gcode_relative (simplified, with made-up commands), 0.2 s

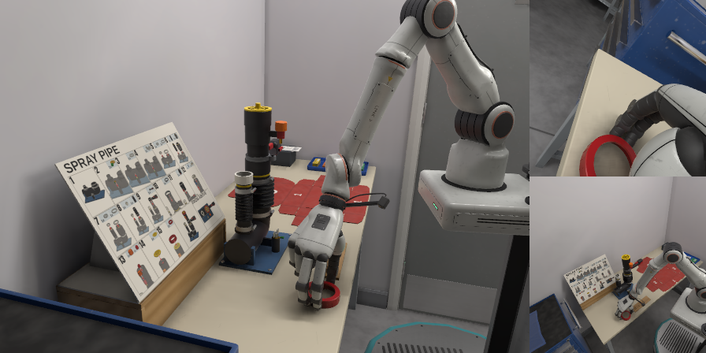R 487 339 22, 0 0 -100, 44 90 0, 77, tips 21 18 177, 34 116 178, 8 116 178, -14 57 88, -30 57 79. Base. Camera 526 1194 586, 11 -94 -32, -99 -12 1

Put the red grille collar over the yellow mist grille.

G91 G1 X-0.4 Y0.1 Z8.0 A0.0 B0.0 C0.0 S61.6
M100 (ring) 0.1 0.8 -2.3
M100 (little) -0.6 0.6 -1.4
